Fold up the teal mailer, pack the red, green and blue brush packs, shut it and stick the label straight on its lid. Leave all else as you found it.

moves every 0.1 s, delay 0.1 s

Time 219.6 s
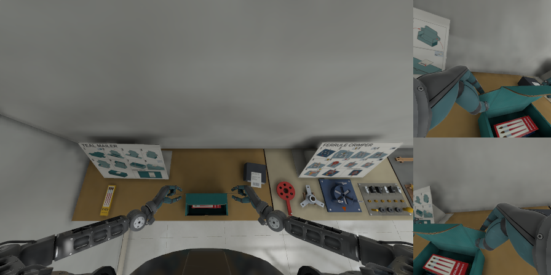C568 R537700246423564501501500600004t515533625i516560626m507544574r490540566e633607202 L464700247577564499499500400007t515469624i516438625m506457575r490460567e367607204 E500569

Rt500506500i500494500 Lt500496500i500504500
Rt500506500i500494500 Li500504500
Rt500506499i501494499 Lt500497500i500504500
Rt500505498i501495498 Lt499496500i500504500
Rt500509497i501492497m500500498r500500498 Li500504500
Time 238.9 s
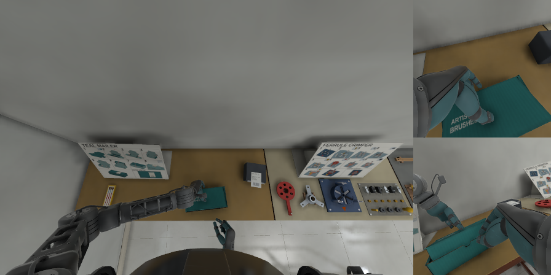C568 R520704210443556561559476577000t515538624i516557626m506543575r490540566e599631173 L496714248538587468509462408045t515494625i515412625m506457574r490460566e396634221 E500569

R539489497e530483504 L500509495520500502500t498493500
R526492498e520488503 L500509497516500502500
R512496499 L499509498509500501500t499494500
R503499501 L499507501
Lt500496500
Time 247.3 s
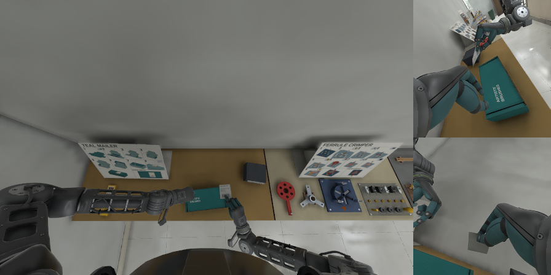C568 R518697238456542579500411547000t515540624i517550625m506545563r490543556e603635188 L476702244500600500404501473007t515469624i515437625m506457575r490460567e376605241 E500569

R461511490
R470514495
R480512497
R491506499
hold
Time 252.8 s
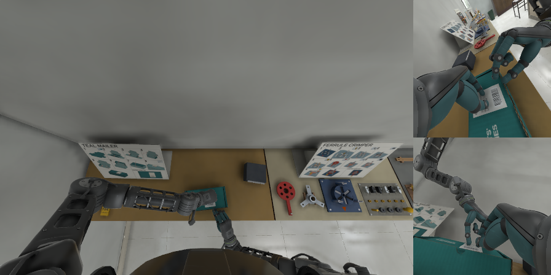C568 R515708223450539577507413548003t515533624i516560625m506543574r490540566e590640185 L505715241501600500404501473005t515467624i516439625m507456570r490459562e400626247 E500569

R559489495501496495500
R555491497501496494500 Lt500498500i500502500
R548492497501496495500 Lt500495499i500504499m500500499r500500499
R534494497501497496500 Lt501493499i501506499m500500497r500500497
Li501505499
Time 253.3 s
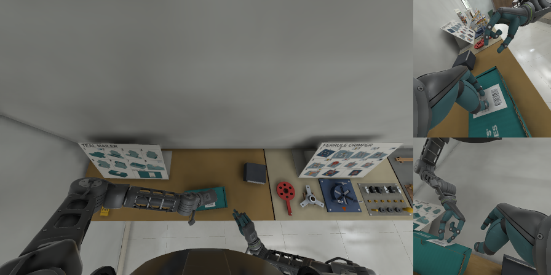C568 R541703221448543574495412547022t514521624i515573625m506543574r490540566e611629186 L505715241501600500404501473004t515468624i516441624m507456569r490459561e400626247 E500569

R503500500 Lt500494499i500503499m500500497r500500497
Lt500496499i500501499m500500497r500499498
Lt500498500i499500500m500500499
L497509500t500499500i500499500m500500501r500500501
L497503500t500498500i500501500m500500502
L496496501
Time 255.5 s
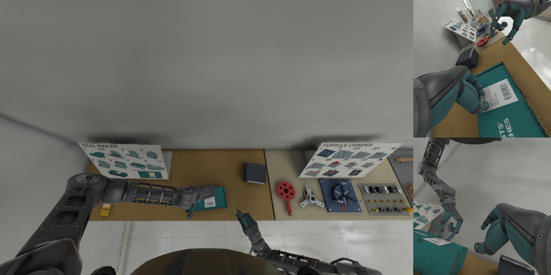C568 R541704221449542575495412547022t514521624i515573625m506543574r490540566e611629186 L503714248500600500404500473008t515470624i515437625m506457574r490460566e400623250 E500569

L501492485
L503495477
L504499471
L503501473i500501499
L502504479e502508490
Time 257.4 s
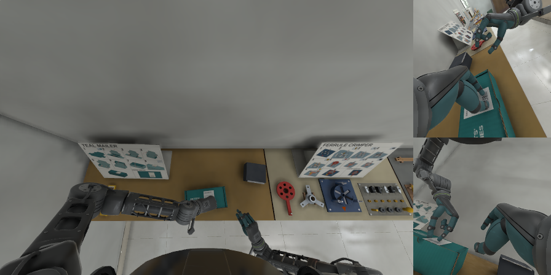C568 R541703221449542575495412547022t514521624i515573625m506543574r490540566e611629186 L503711233501600500404501473012t515472625i515433626m506456575r490460566e397627243 E500569

L464480492
L454485490e460473486
L450488488e458469482
L449489489e459466478
L449489488i500501500e461463473
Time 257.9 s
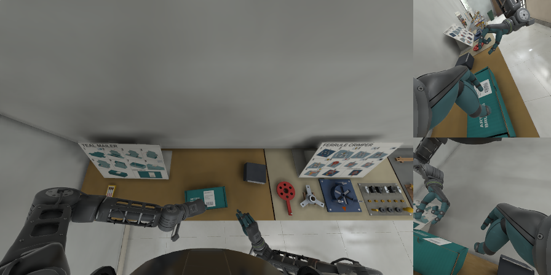C568 R541703221449542575495412547022t514521624i515573625m506543574r490540566e611629186 L484703229501600500404501473026t515481625i515424625m506456574r490460566e378613235 E500569

L449489488e464460471
L453490489
L460491491
L474495493
L488498497
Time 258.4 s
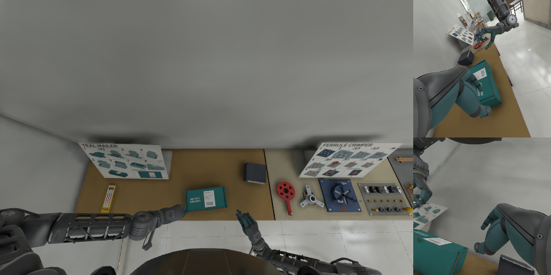C568 R541704221449542574495412547022t514521624i515573625m506543574r490540566e611629186 L461698224501600501404501473026t515482625i515425625m506457574r490460566e364596223 E500569

L498500500
hold
hold
hold
hold
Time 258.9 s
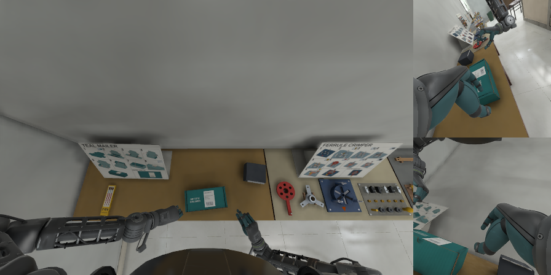C568 R541704221449542575495412547022t514521624i515573625m506543574r490540566e611629186 L460698223500600500404501473026t515482625i515425625m506457574r490460566e364596222 E500569

hold
hold
hold
hold
hold
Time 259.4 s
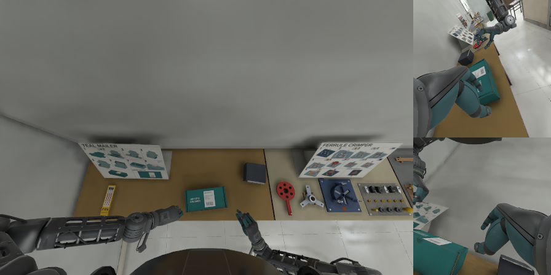C568 R541704221449542575495412547022t514521624i515573625m506543574r490540566e611629186 L460698223500600500404500473026t515482625i515425625m506457574r490460566e364596222 E500569

done
